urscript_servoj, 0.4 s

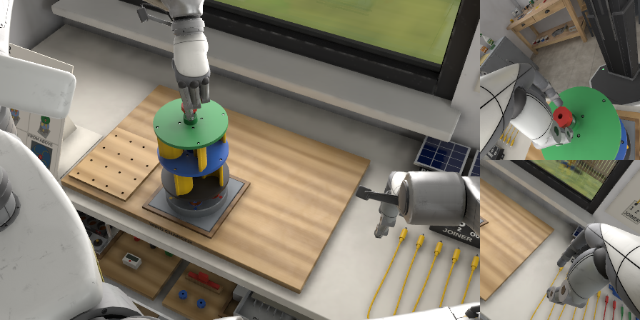R joints 95 59 -110 96 -78 22 -161, 629 -104 269, -10 15 -98, 83 56 0, 23, tips 14 24 134, 16 78 136, 7 46 80, -11 43 71. L joints 92 82 -113 95 -35 69 70, 501 327 309, -1 1 -100, 43 90 0, 24, tips 14 -23 134, 17 -79 136, 7 -47 80, -11 -43 72. Torso joints 833. Camera 39 -471 1086, 42 56 -72, 80 -60 0
servoj([1.6619, 1.0262, -1.9148, 1.6698, -1.3611, 0.3769, -2.8038]) # right
rq_move(200) # right
set_thumb([0.014, 0.024, 0.134]) # right
set_index([0.016, 0.078, 0.136]) # right
set_middle([0.007, 0.046, 0.080]) # right
set_ring([-0.011, 0.043, 0.071]) # right
servoj([1.5980, 1.4368, -1.9731, 1.6661, -0.6052, 1.1971, 1.2220]) # left
rq_move(197) # left
set_thumb([0.014, -0.023, 0.134]) # left
set_index([0.017, -0.079, 0.136]) # left
set_middle([0.007, -0.047, 0.080]) # left
set_ring([-0.011, -0.043, 0.072]) # left
set_torso([0.833])

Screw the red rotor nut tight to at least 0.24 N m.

servoj([1.6630, 1.0261, -1.9151, 1.6698, -1.3617, 0.3771, -2.8026]) # right
set_thumb([0.014, 0.023, 0.134]) # right
set_middle([0.007, 0.047, 0.080]) # right
servoj([1.5919, 1.4554, -1.9714, 1.6798, -0.5899, 1.1641, 1.2364]) # left
rq_move(198) # left
set_thumb([0.014, -0.022, 0.134]) # left
set_index([0.016, -0.079, 0.136]) # left
